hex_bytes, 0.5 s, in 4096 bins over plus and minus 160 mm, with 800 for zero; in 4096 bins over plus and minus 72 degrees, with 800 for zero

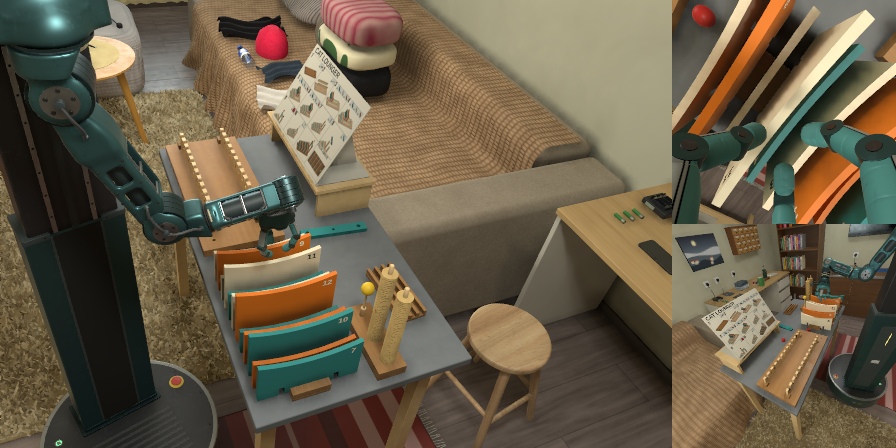R -35 1038 1069, 6 100 3, 50 -1 -87, 34, tips 0 -26 152, 22 13 152, -22 13 152. Base. Camera 2014, 8 66 75, 99 -11 0

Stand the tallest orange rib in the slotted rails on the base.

75CC8F8887FE7A689BC47800800800800800800800800800800800800
